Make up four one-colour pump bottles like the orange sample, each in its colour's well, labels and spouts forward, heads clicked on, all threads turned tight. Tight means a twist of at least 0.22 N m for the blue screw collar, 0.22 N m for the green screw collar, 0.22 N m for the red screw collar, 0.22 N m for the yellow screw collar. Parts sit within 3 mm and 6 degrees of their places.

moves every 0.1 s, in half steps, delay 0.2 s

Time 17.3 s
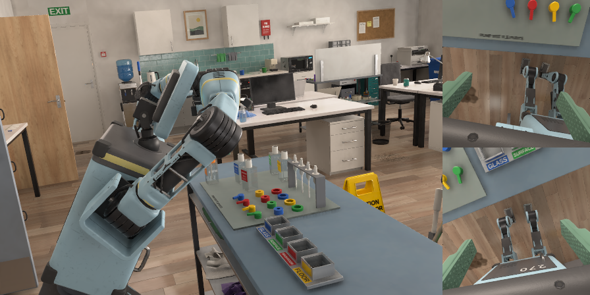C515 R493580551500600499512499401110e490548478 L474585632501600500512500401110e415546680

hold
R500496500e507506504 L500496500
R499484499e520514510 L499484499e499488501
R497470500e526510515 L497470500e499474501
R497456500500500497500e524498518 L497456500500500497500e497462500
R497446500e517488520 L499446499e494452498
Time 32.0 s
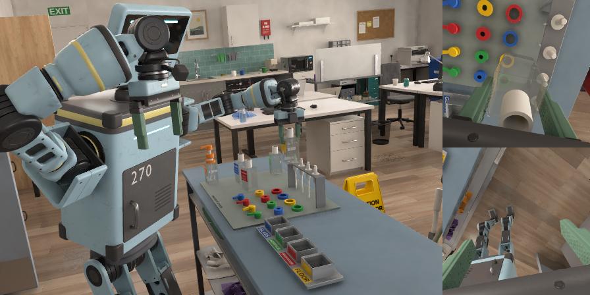C515 R462546454499600500451499413110e396523427 L558600634500600500597500522055e496563678

L496514390e554510451
L496514387e556510443
L497512388e556510437
L496514390
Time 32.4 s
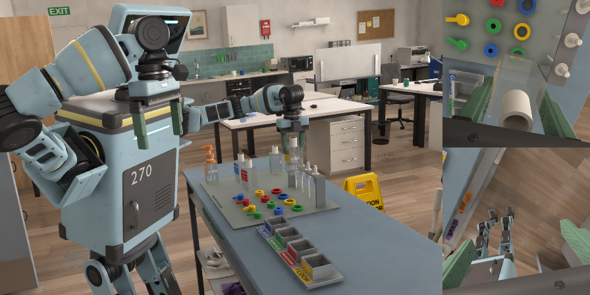C515 R462546454499600500451499413110e396523427 L557603609500600500597500523055e508566669

L496516390500498500500
L494514388
L496514387
L496514387
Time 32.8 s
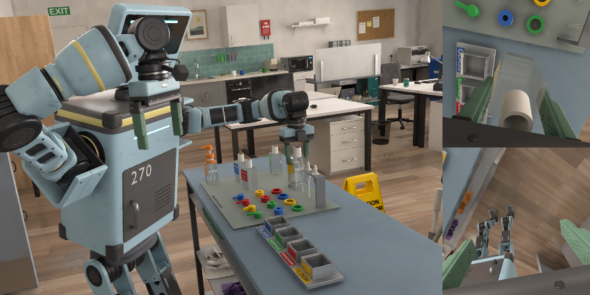C515 R462546454499600500451499413110e396523427 L556606585500600500597500524055e520568653

L496514390499498499500
L496514390e528502408
L497514388
L497512388
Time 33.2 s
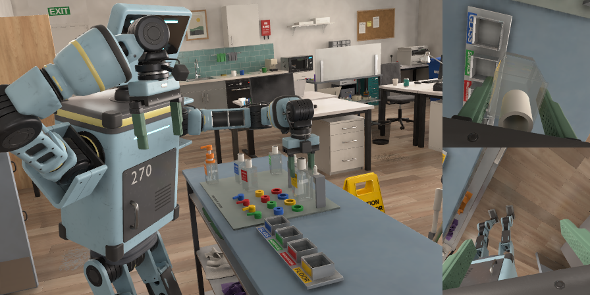C515 R462546454499600500451499413110e396523427 L555610560500600500597500525055e529571633

L496512390500498500500
L496514390
L496514390499498499500
L497516388
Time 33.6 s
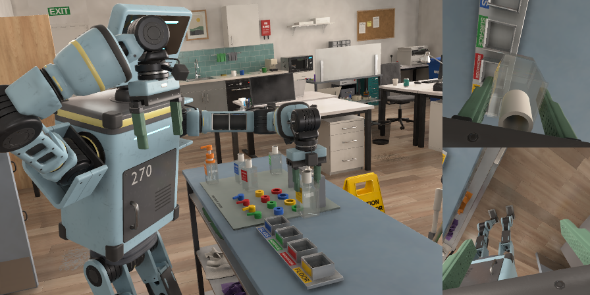C515 R462546454499600500451499413110e396523427 L554613535499600500597501526055e532571611

L496520390
L495528397
L497540409
L500544433499498499500
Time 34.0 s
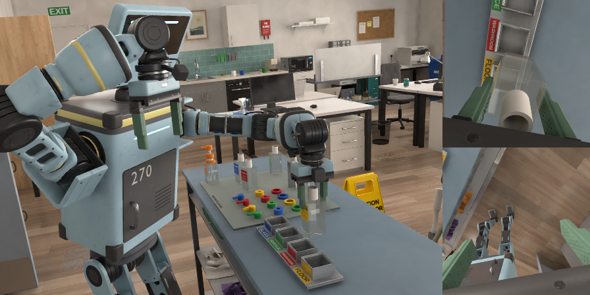C515 R462546454499600500451499413110e396523427 L553617511499600500596501527055e529571586

L501538466
L501526490
hold
hold
